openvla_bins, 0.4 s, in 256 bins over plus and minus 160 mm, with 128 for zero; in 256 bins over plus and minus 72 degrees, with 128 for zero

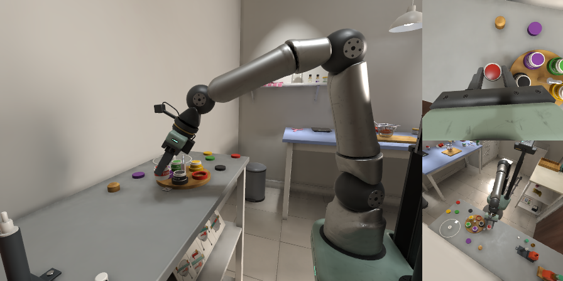R -141 78 586, -51 83 21, 6 -21 98, 41. Base. Camera 288, -1 -98 -21

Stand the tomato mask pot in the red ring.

179 112 183 128 135 130 72 128 128 128
